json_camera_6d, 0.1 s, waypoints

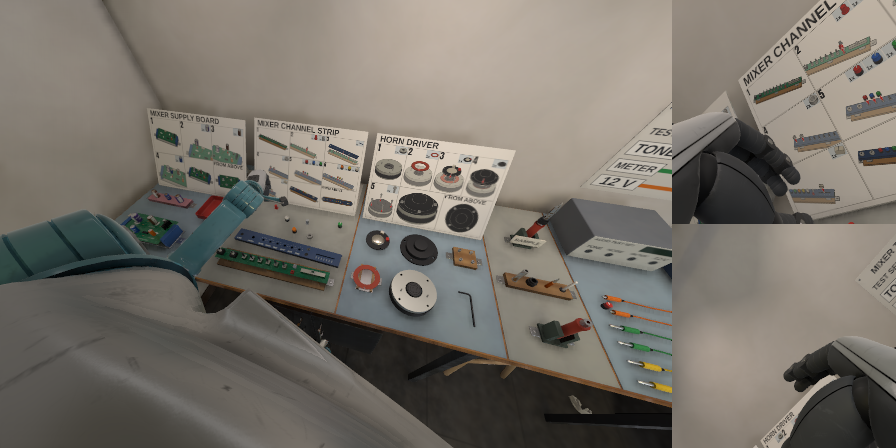R 478 61 201, -82 -50 29, 57 -64 51, 96, tips 15 -12 123, 21 106 124, 4 106 125. L -227 -104 738, -3 28 96, 21 94 -26, 26, tips 15 -26 124, 23 -67 126, 6 -67 125. Base. Head 35 50. Camera 641, 0 -64 -77
{"right": {"position": [0.478, 0.061, 0.201], "rotation": [0.068, -0.582, -0.811, 0.574, -0.642, 0.508], "gripper": 0.096, "thumb": [0.015, -0.012, 0.123], "index": [0.021, 0.106, 0.124], "middle": [0.004, 0.106, 0.125]}, "left": {"position": [-0.227, -0.104, 0.738], "rotation": [0.977, -0.199, 0.083, 0.214, 0.940, -0.265], "gripper": 0.026, "thumb": [0.015, -0.026, 0.124], "index": [0.023, -0.067, 0.126], "middle": [0.006, -0.067, 0.125]}, "base": [0.000, 0.000, 0.000], "head": [0.611, 0.872]}

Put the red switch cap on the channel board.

{"right": {"position": [0.477, 0.061, 0.201], "rotation": [0.068, -0.582, -0.811, 0.574, -0.642, 0.508], "gripper": 0.096, "thumb": [0.015, -0.012, 0.123], "index": [0.021, 0.106, 0.124], "middle": [0.004, 0.106, 0.125]}, "left": {"position": [-0.231, -0.110, 0.779], "rotation": [0.918, -0.344, 0.198, 0.397, 0.817, -0.418], "gripper": 0.027, "thumb": [0.015, -0.026, 0.124], "index": [0.023, -0.067, 0.126], "middle": [0.006, -0.068, 0.125]}, "base": [0.001, -0.001, 0.000], "head": [0.625, 0.874]}
